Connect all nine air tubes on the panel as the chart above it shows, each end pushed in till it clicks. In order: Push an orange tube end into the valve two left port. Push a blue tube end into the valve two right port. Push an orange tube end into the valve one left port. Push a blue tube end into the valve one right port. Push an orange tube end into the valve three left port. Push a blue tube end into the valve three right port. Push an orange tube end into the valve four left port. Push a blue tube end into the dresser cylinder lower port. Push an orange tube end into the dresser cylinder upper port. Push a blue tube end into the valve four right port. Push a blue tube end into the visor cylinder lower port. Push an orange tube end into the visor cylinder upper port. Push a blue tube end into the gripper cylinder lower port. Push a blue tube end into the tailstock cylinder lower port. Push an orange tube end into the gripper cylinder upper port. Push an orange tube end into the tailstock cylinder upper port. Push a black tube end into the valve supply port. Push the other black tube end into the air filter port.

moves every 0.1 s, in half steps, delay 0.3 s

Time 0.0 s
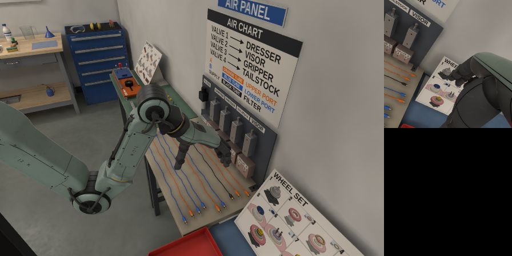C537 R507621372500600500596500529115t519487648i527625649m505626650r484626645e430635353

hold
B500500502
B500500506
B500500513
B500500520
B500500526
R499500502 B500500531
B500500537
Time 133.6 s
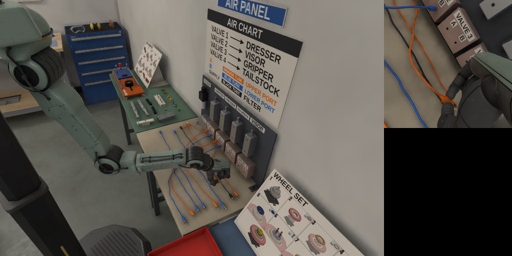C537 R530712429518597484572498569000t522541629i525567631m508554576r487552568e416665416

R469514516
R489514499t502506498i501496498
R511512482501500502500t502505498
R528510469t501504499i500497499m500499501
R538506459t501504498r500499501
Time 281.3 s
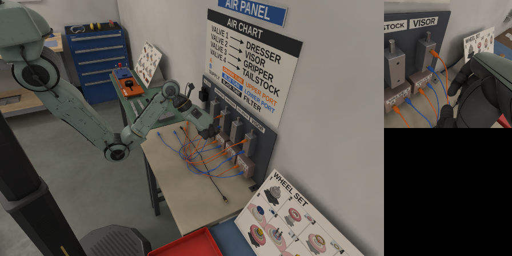C537 R516658452521595523576498435008t522537628i523576631m508552589r486549579e420662431

R430524559502470499500
R434526560500470500500
R437526561500472500500
R439528562502472499500
R441530562501470502500
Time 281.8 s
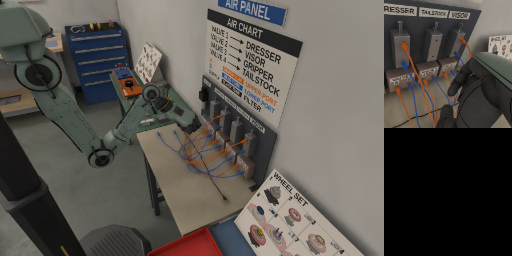C537 R494664469515595528592497462008t522537628i523576631m508552589r486549579e400668427

R441534562501470502500
R442538564501470502500
R444540565501470502500
R447542566501470502500
R449546566501470504500
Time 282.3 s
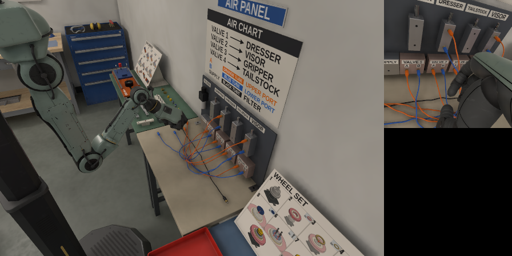C537 R477673487507595531599497488008t522537628i523576631m508552589r486549579e390670422

R450552563501472504500
R455554564501472502500
R458558563501470502500
R464564559501470502500
R470566553501474502500
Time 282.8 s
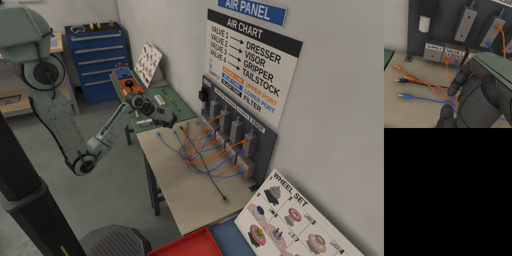C537 R464684503497595530599499513008t522537628i523576631m508552589r486549579e386670419

R476568545501476502500
R484564538502482501500
R490558530502490501500
R495544518
R499530511
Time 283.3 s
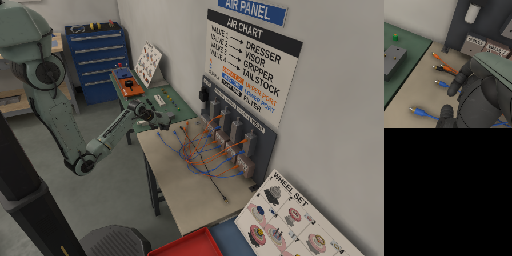C537 R455702517489596527593500538008t522537628i523576631m508552589r486549579e385670419

R499514504
R500504500
hold
hold
R497508509500496500500
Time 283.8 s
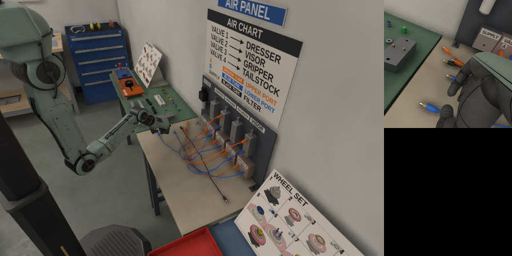C537 R454710521487595528592500540008t522537628i523576631m508552589r486549579e385670420

R491518517500494500500
R487524521500494500500
R487526521500492500500
R492522515
R496520507
R498520501
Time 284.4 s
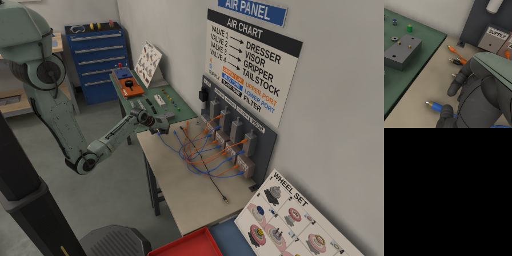C537 R452714524486595527590500543008t522537628i523576631m508552589r486549579e386670421

R499518498
R500516500
R498512501
R498506501
hold
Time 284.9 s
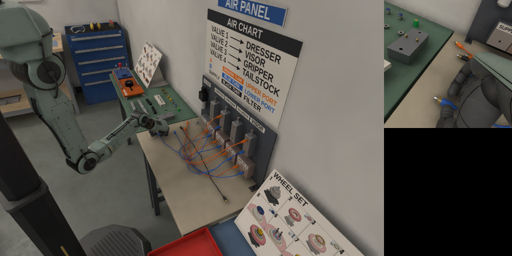C537 R451720526486595527589500545008t522537628i523576631m508552589r486549579e386670421

Rt500500501
hold
Ri500498500
Rt500503500i500495500
hold
Ri501495500
Rt500502500i501495500
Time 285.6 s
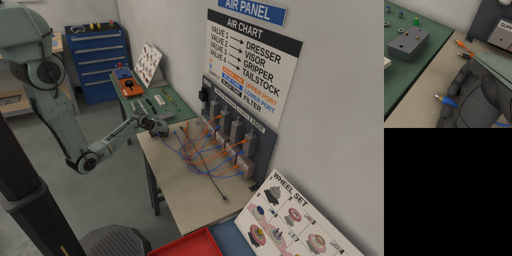C537 R451721526486595527589500545006t522538628i524574630m508552589r486549579e386670421

R502502499i501495500
Rt500498501i499500500
Rt500501499i500498498m500500499r500500499
Rt501504498i501496497m500499496r500500496
Rt500506498i501494497
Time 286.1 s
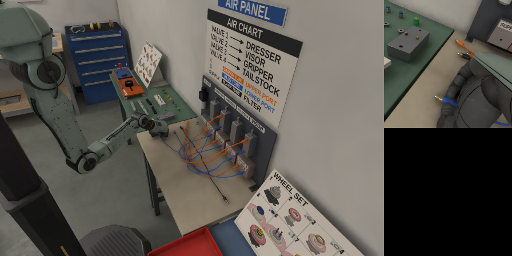C537 R451721526486595527589500545001t522540628i525568631m508552589r486549579e386670421

Ri501495498m500500496r500500496
Rt500507498i501494498m500500496r500500497
Rm500500496r500500497
Rm500500496r500501497
Ri501494497m500500496r500501497
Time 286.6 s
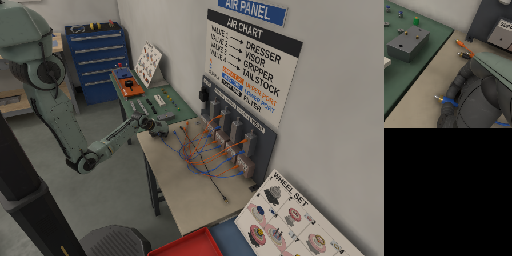C537 R451721526486595527589500545000t522541627i525567630m508552585r486549575e386670421

hold
R502496501500502500500m500501497r500501497
R502488501500506500500
R504478501500512500500t501506498i501495498m500501498r500501498
R508468500499516498500t501503499i500497499m500501498r500501499
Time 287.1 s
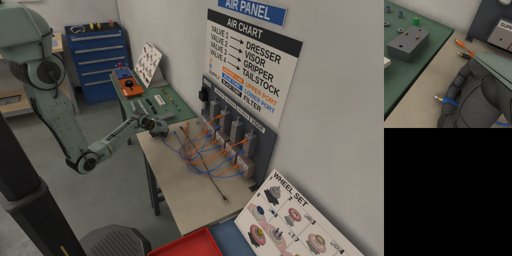C537 R451721526486595527589500545000t522541628i525567630m508552579r486550570e386670421

R510458499499520498500m500501500r500501500
R512454498499526498500
R518452497498528499500t501505498i501495498
R523448493498530499500
R529446491499532498500t501506497i501494497m500500499r500500499
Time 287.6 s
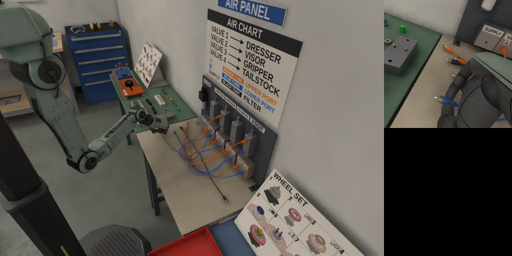C537 R454711526492595529596499528000t522541628i525568631m508554576r486552568e387670423

R531450486499532496500t501507497
R535452485497534497500
R538454482498534499500t501508497i501493497
R542458481498534499500
R544462478498534499500
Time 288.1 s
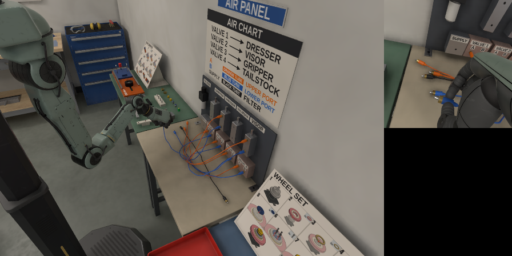C537 R461699523502596530600497502000t522541628i525567631m508554576r486552567e389669428

R547466475498534499500
R549470475497532497500
R551474476497532497500
R554478477498534499500
R554480477498534499500
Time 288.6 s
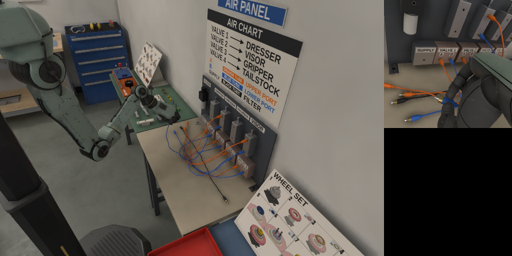C537 R475687516514596526594496467000t522542628i525567631m508554576r486552567e396667439

R552484480498532499500
R553486482498530499500t502506498i501494497
R556488483498530499500
R554492486498532499500t501505498i501495498
R555492490498532499500t501504498i501496498
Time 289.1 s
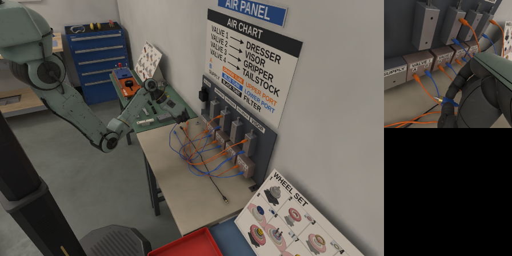C537 R490682510521596519579494439000t522542628i525567631m508554576r486552567e405662449

R556494493498532499500t501505498i501495498
R560496497498532499500t501506497i501494497
R557498503499530498500t501507497
R550496508499528498500i501493496
R536498508498520499500t501508496
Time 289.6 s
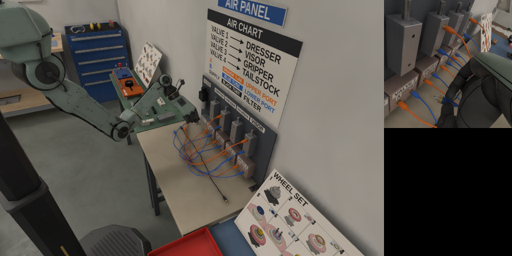C537 R506681507527596510557492418000t522541629i525567631m508554576r486552567e418654460

R523498506499512498500
R509498503
R502498501500502500500t501507497i501494497
R500498500500500500500t501504498i501496498
R500500500t501503499i500497499m500500501r500500501
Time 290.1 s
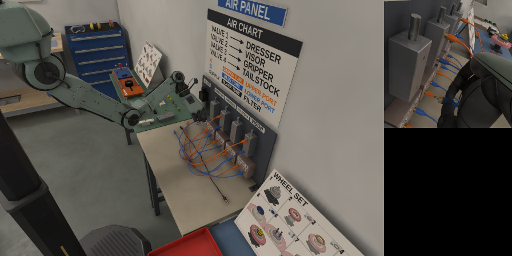C537 R515680508529596504542491410000t522542628i525567631m508554576r486552567e426646467

R500502500500500500500t501504498i501496498m500500502r500499502
R506500505497506497500t501507497i501493497
R512500511496510493500t502509496i502492495
R517502514495512489500i502492496m500500499r500501499
R521502515493514490500
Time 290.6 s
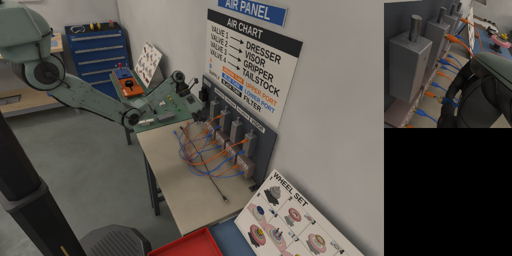C537 R515680508529596504542491410000t522541628i525567631m508554577r486551569e427645467

R518500511496510493500
R513498509499504496500t501510496i501491496m500500499
R509500503t501509496i500492496r500500499
R507498504
R507500504
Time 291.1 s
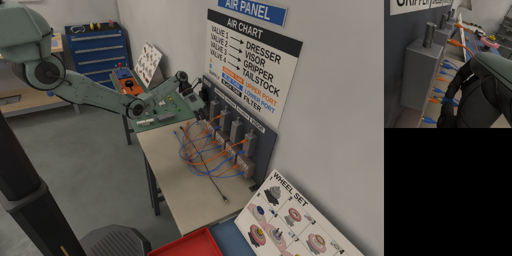C537 R521681511537593495531483406000t523542628i525567631m508554576r486552568e431637475

R507500504
R507500504
R507500504
R507498504t502509496i502491495
R509500503t502511495i502490494
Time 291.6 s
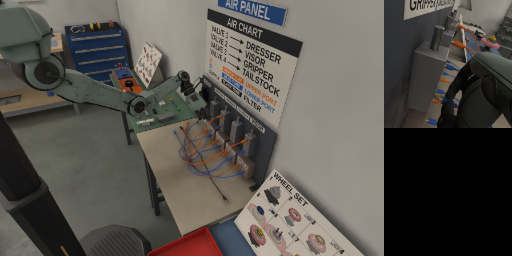C537 R522680512537593495531483406000t522542628i525567631m508554576r486552567e433635476

R512500507t502513494i502488493
R516500506t503515493i503487492
R521500506t503516492i503485491
R521500508t504517491i503483490
Ri501483489
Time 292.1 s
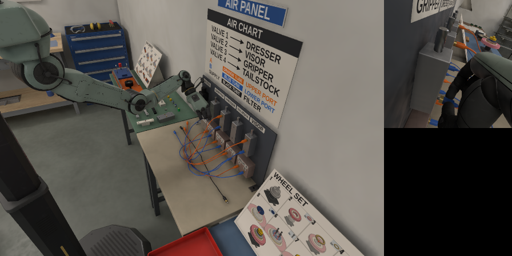C537 R524680513537593495531483406000t521543628i525567631m508554576r486552567e434632477

Rt506517491
R505502503
R500502500
R500502500
hold
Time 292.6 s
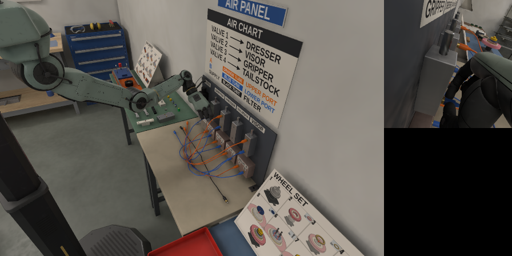C537 R525680513537593496531483406000t519543628i525567631m508554576r486552567e435631478

R501500502
hold
Rt505513494i502487493
Rt502505498i501495498
Rt499500500i499500500
Rt499499500i498501500
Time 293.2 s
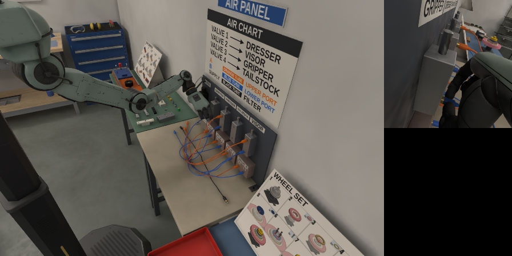C537 R525680513537593496531483406000t521543628i527567631m508554576r486552567e435632478

Rt500499500
Rt500498499i499500499
Rt500496499i499502499
Rt501493500i499508499m500499504r500499504
Rt502495501i499509499m500499507r500499506
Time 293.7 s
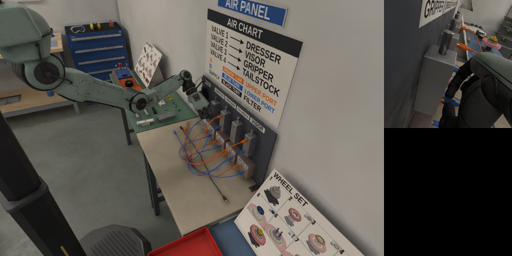C537 R525680513537593496531483406001t520541628i525569631m508554576r486552567e435631478

Rt502499501i499506500m500500507r500499506
Ri499501500m499500507r500499506
R497496497m499500506r500499506
R493492496i500498500m500499505r500498505
R486488496i500499500m500500502r500499503
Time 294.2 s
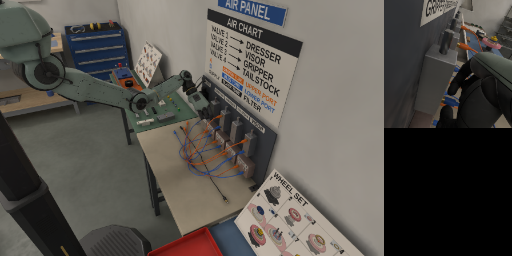C537 R525680513537593496531483406010t522536629i524578630m508553584r486550574e435631478

R479484494m500500502
R472486490500496500500
R466488485500492500500
R464492484499482502500
R462494484499474504500
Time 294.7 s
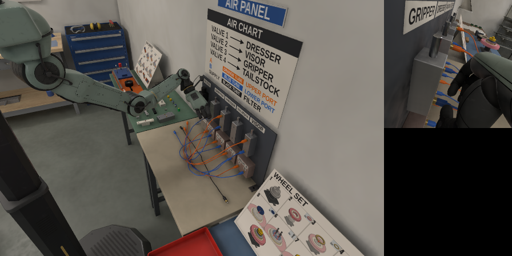C537 R521677512537593497532484407008t522537629i524576630m508552589r486548580e431637475

R461496487501468504500
R461498487501466502500
R461500489501466502500
R460502493501466504500
R461504497499466504500
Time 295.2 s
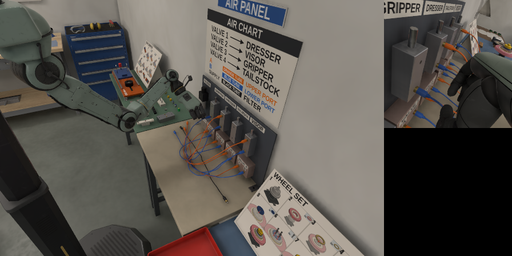C537 R510675508534594506555485418008t522537629i524576630m508552590r486549580e419652463

R462508499499468504500
R461512501501468504500
R461514503501466504500
R464516507501466504500
R467520510501466504500
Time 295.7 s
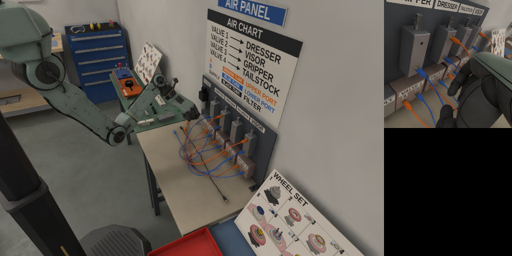C537 R499677508527595516579488439008t522537629i524576630m508552590r486549580e409661451

R470524511501466504500
R472526513503466503500
R476526516503466503500
R478528517502466506500
R482532516502466506500
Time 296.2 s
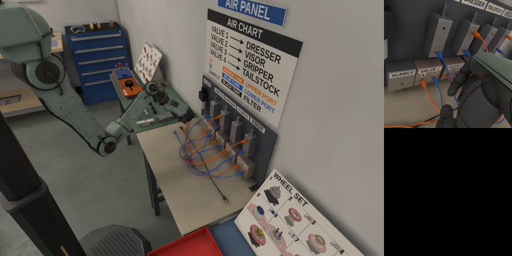C537 R489683511517596524594491468008t522537629i524576630m508552590r486549580e401666440

R484534517503466503500
R484536517503464503500
R484536517501464504500
R488536516501466504500
R491538517502466506500
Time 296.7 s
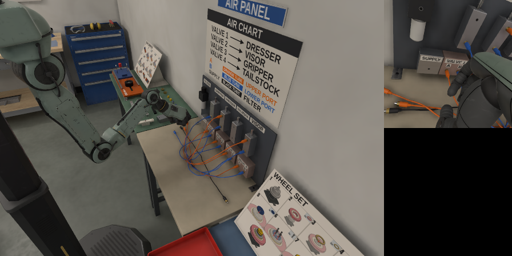C537 R483691516504596529600495502008t522537629i524576630m508552590r486549580e398668434

R491540517502466506500
R491542519503466503500
R493544519503472503500
R493544517501478502500
R493536512501488502500
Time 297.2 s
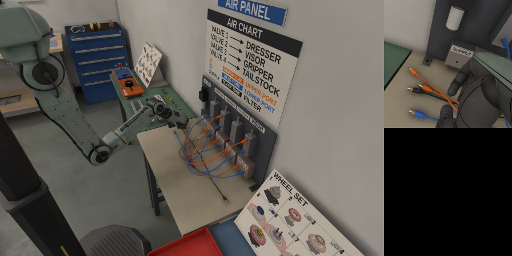C537 R480701521491595529595499531008t522537629i524576630m508552590r486549580e398668432

R494524508502496501500
R497512503
R498504501500500500500
R500500500
hold
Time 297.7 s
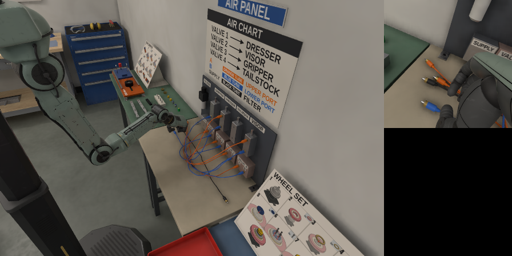C537 R478710525486595528590500544008t522537629i524576630m508552590r486549580e399668432

R501502502
R494508508
R490516516
R489522520
R488526522
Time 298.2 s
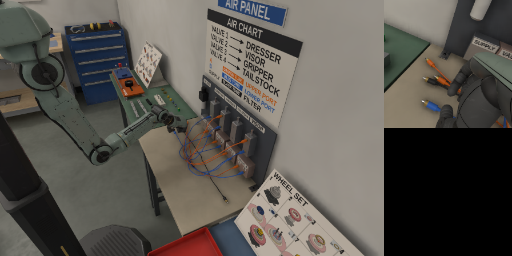C537 R477711525486595528590500544008t522537629i524576630m508552590r486549580e399668432

R493524517
R498520507
R500518500
R498518501
R498514501
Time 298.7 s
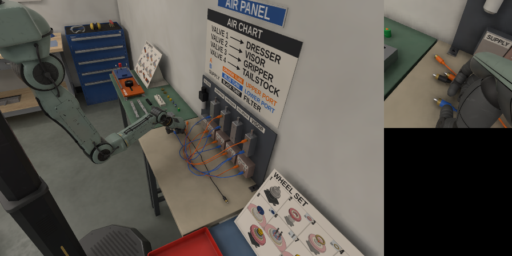C537 R475718530486595528590501544008t522537629i524576630m508552590r486549580e399667434

R500512500
hold
hold
Ri500499500
Rt500504500i501495500
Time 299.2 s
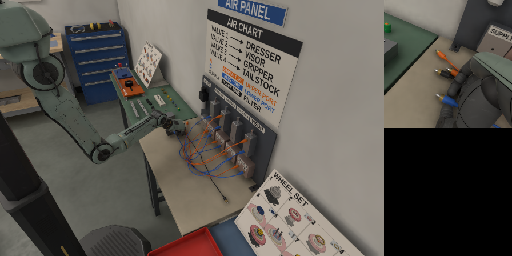C537 R475721530486595528590500544008t523537628i524576630m508552590r486549580e399667434

hold
Ri500495500
Ri500495500
R500502500i500495500
Rt499498500i500499500
Rt500501499i501499499m500500499r500500499
Rt500504498i501496497m500499496r500500496
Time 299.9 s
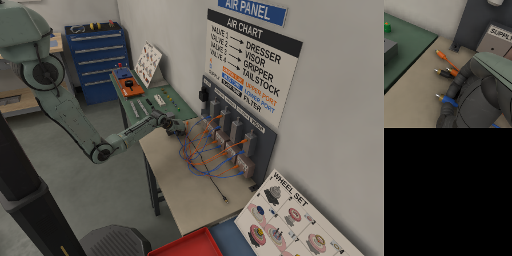C537 R475721530486595528590500544001t523541628i524570631m508552590r486549580e399667434

Rt501506498i501495497
Rm500500496r500500496
Rt501506498i501494498m500500496r500500497
Rm500500496r500500497
Rt500504499i500496499m500500496r500501497
